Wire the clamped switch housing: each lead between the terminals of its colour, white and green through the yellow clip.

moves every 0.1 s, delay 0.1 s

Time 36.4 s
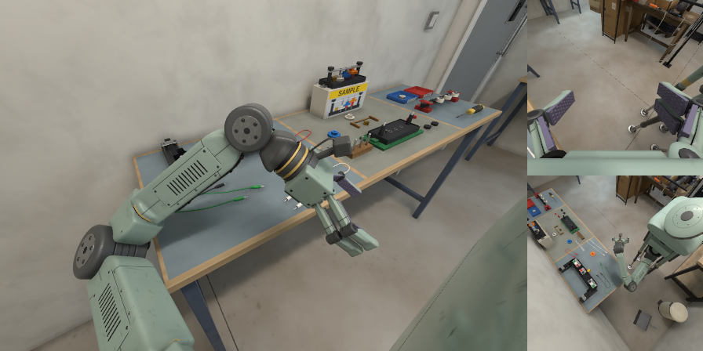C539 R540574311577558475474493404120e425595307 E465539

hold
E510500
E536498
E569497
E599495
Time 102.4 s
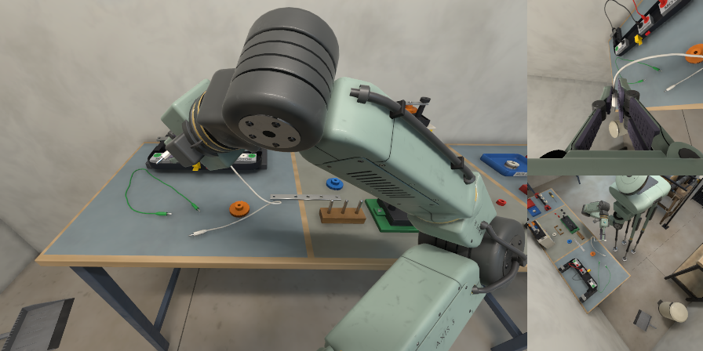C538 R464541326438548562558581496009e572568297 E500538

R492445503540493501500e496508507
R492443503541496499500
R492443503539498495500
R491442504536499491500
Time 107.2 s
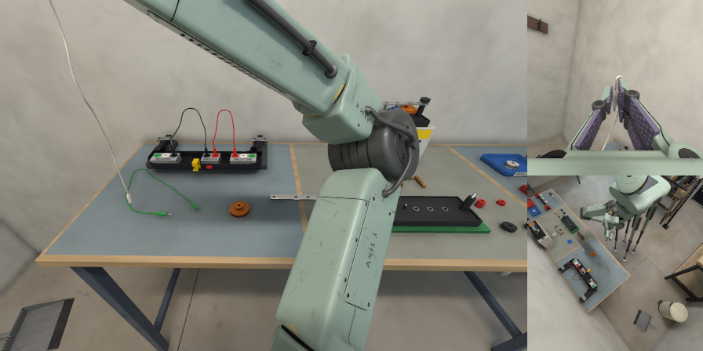C538 R423479342430488571571473565009e537540317 E500538

hold
hold
hold
hold
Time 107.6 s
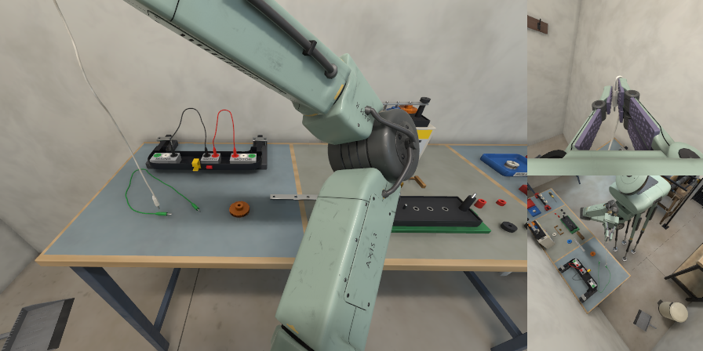C538 R423479342430488571571473565009e537540317 E500538

R501506503
R502515506499500501500
R504528511498500502500
R506539515497500502500
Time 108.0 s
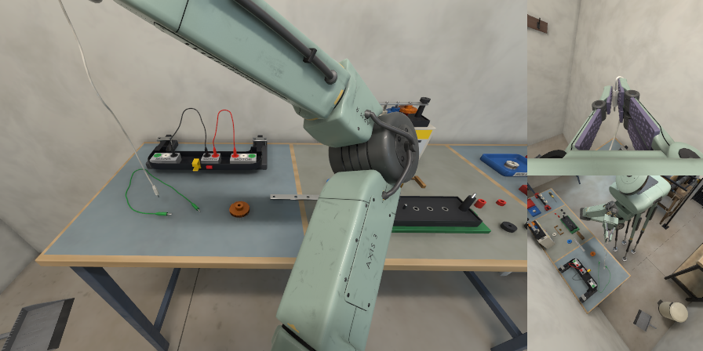C538 R424482343431488571571474565009e538542317 E500538

R508550520494502502500
R509557522490504500500
R509560523485509496500
R510561524480514492500
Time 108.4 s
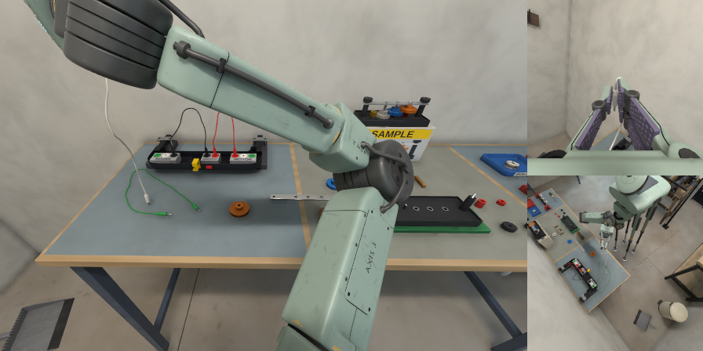C538 R427502350433492574573481565009e543555320 E500538

R510561524476520489500
R511562524473523486500
R511563523472525485500
R513561522473525485500
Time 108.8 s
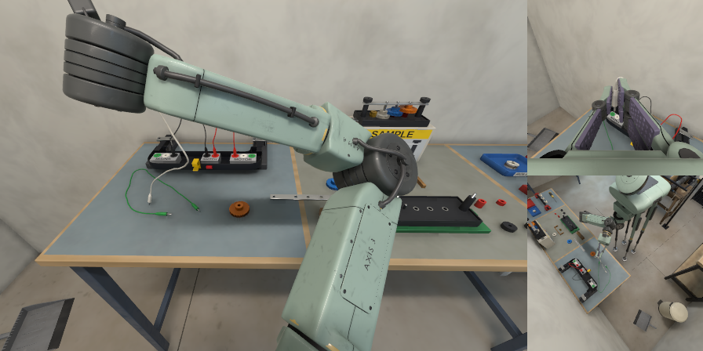C538 R431528361455526585586489549009e540550320 E500538

R516556521478523487500
R521552520484520489500
R528546520494515492500
R534541521503509495500
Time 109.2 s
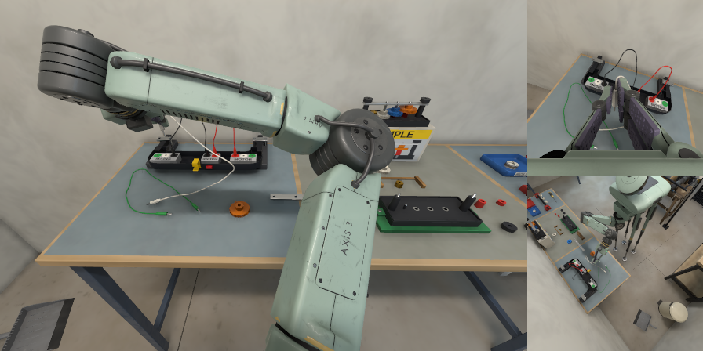C538 R438552370491559580596484522009e530543322 E500538

R540535521513505498500
R543531520520502499500
R543529519523500500500
R544529520524500500500
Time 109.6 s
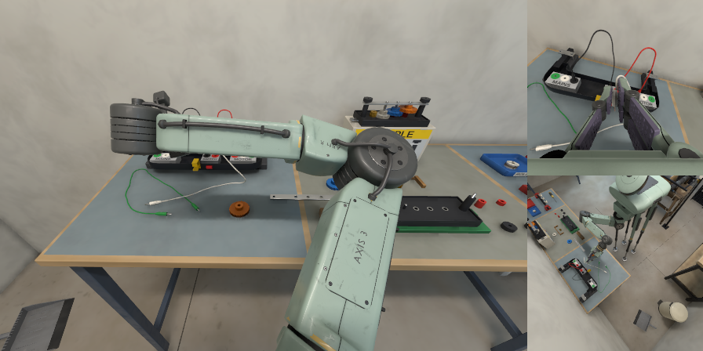C538 R454568379502546589597477510009e543551319 E500538

R542528520522500501500
R539525520520500503500
R532520521516501507500e526531484
R524514522510501510500
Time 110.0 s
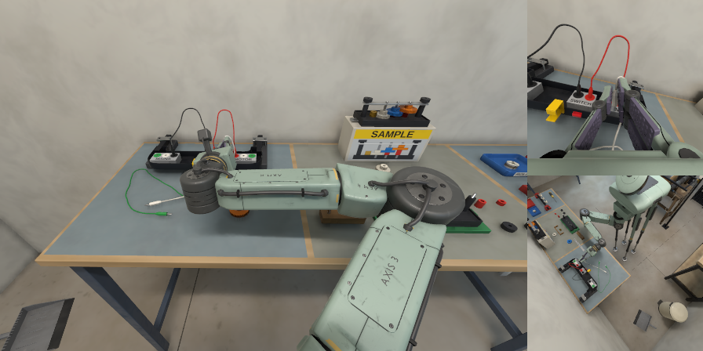C538 R472580387502515599597477502009e560564310 E500538

R517508523505501512500
R511504520501501512500
R507501515500500509500
R504500509499500506500
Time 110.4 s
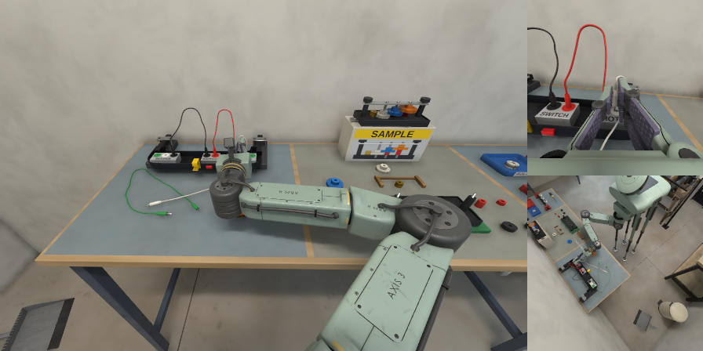C538 R480584396502506600600493499009e565575307 E500538

R502500504499500504500
hold
hold
hold
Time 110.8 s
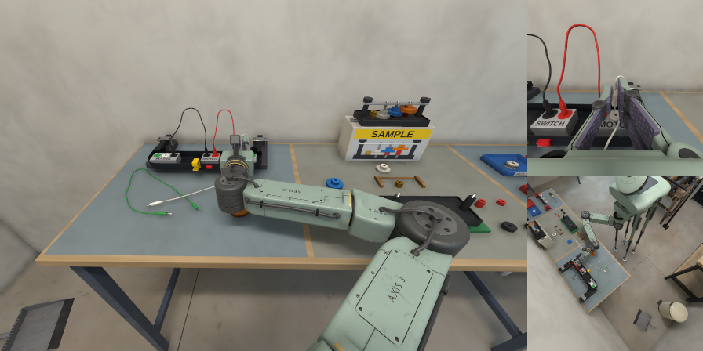C538 R481585399501507600600499499009e565577306 E500538

hold
hold
hold
hold
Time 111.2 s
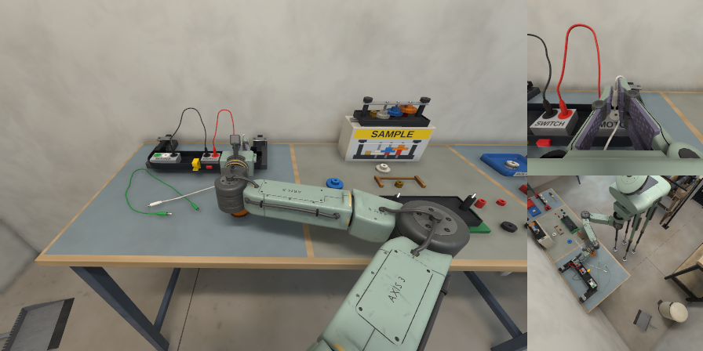C538 R481584399501507600600499499009e565577306 E500538

hold
hold
hold
hold
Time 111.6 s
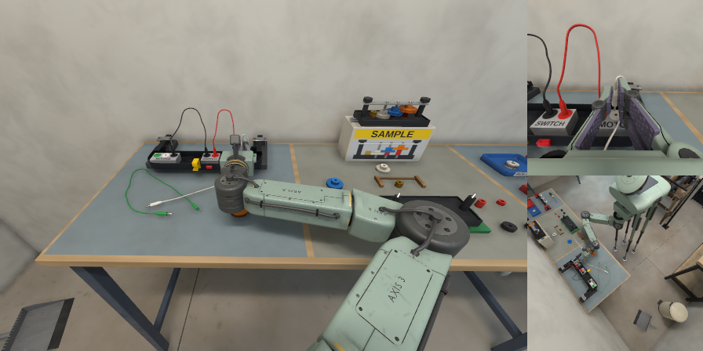C538 R481584399501507600600499499009e565577306 E500538

hold
hold
hold
hold
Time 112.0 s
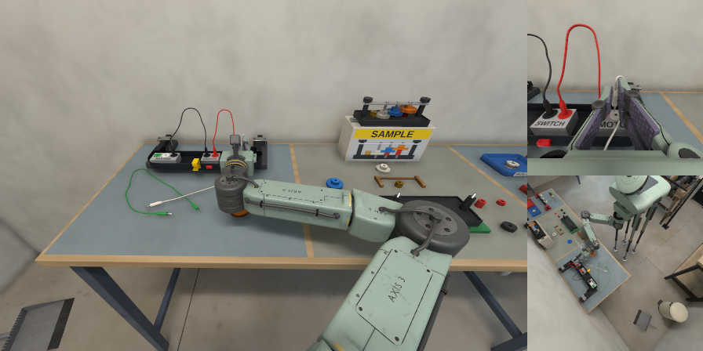C538 R481584399501507600600499499009e565577306 E500538

hold
hold
hold
hold
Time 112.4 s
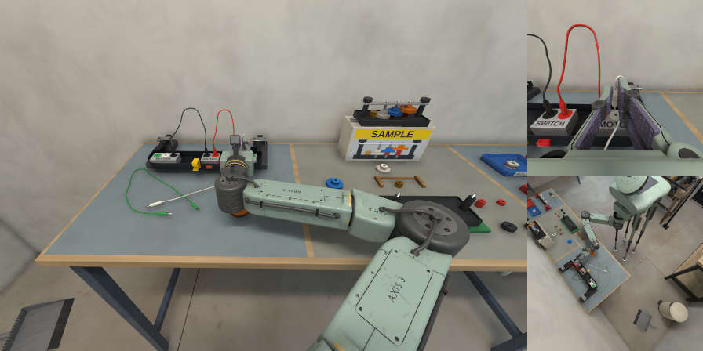C538 R481584399501507600600499499009e565577306 E500538

hold
hold
hold
R500501500500500499500
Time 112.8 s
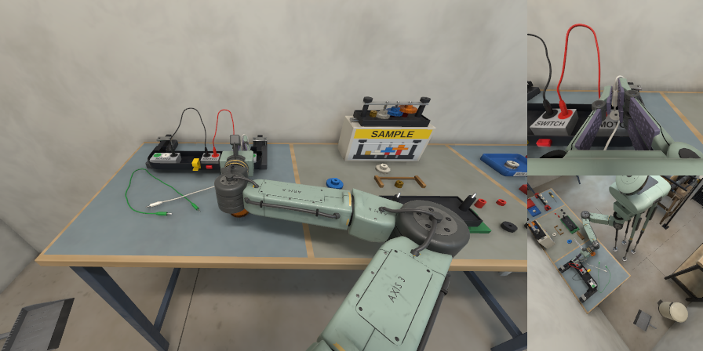C538 R481584399501507600600499499009e565577306 E500538

R501503500
R501506500
R501508500500500499500
R501511500
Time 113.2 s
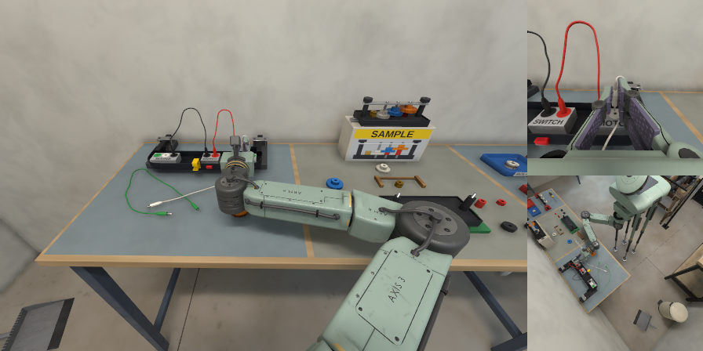C538 R481586399501507600600498499009e565577306 E500538

R501515500
R500519501
R500519501
R500519502
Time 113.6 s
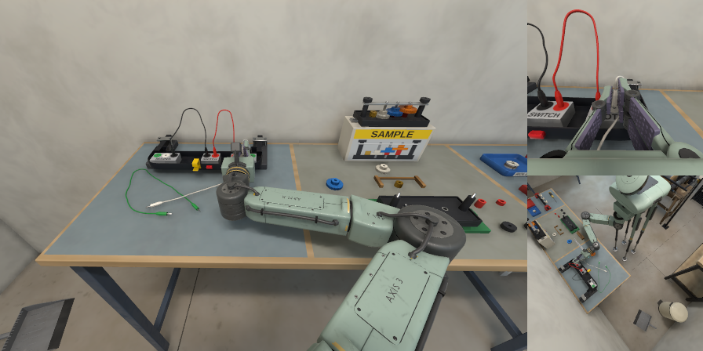C538 R482589399501505600600497499009e565580306 E500538

R500515502
R500509502
R500504501
R500501501
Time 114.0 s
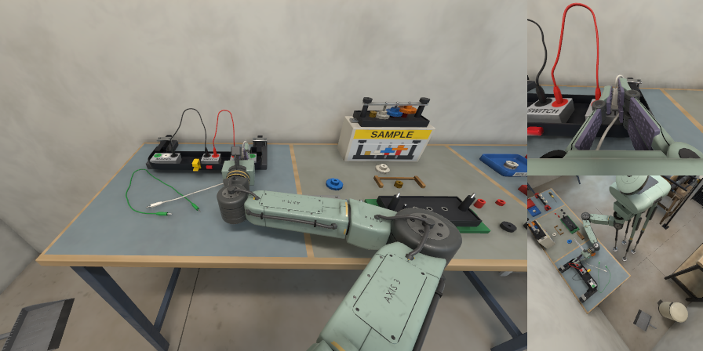C538 R482591399501505600600497499009e565581307 E500538

R500498501
hold
hold
R500498501501501500510
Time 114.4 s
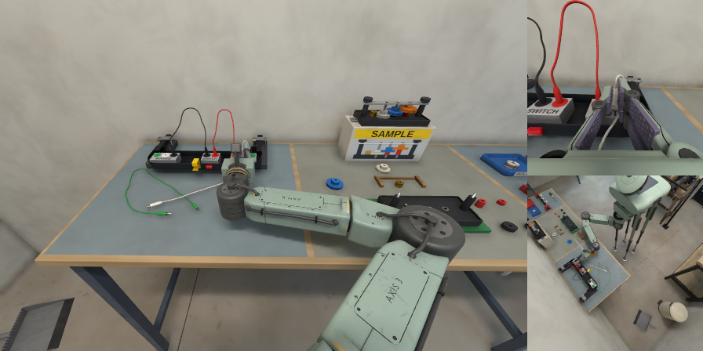C538 R482591399501508600600497499009e566580306 E500538

R500498501501501500506
hold
hold
R500501499
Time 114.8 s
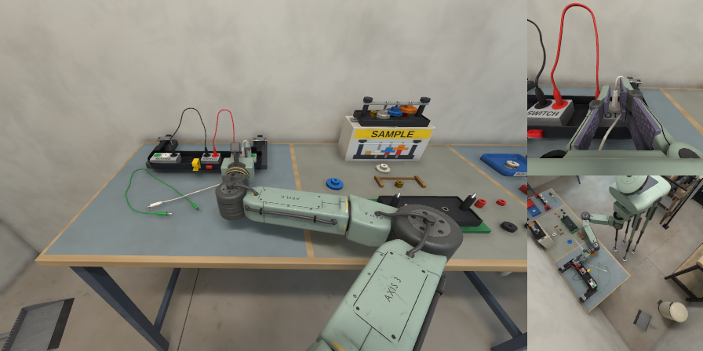C538 R482590399502507600600497498015e565580307 E500538

R500500496
R500499491
R500497485497500500500
R500494480493500501500
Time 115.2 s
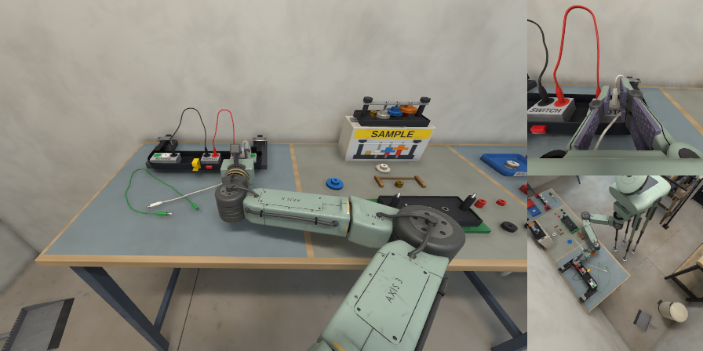C538 R482590395502508600600497498015e566579306 E500538

R498488478485500502500
R495484478478501503525
R486481479471503507500e485476513
R476480479466506512500
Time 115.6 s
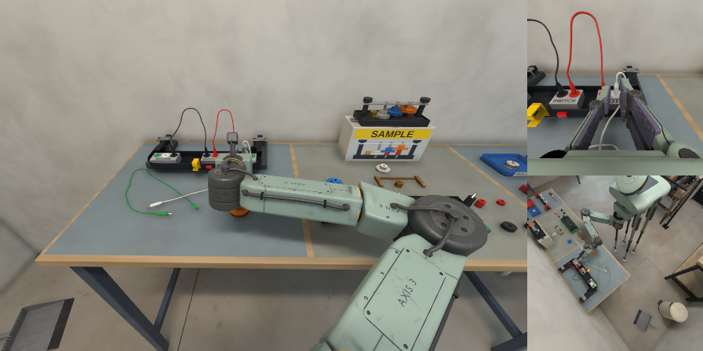C538 R480585387502531595600501498016e566572304 E500538

R465484477463511517500
R457488476463516520500e448471536
R452494475463522520500e444461529
R450497474464526519500e441465525
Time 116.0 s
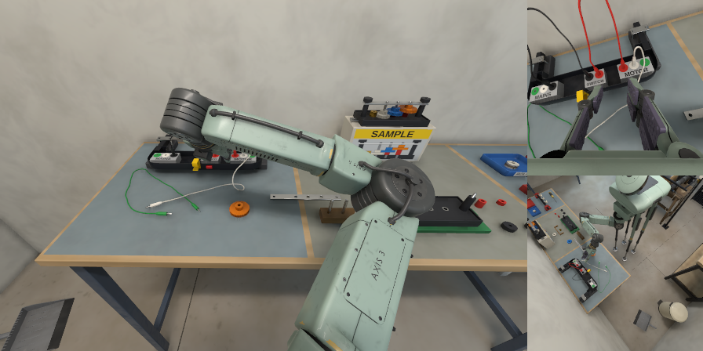C538 R465578378502575566595520475040e551562317 E500538

R449502473465529516500e442472520
R450506474466531513500e443485519
R451510475470532510500e447498518
R453516476476531507500e455507515
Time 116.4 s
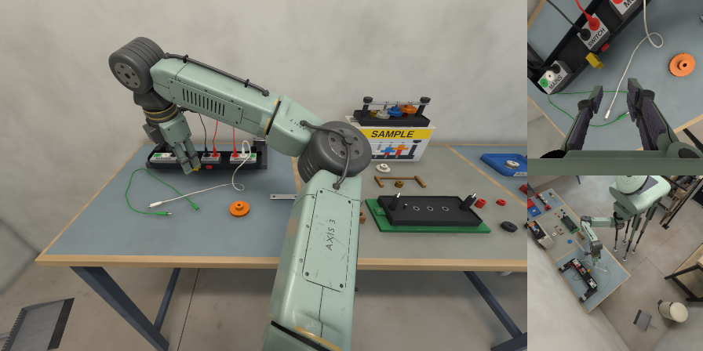C538 R444579367502598521569514429040e527550326 E500538

R460520481484527504500e466510511
R470521486492520502500e478510507
R480520490497513502500e489509505
R488516494499507501500e495507503
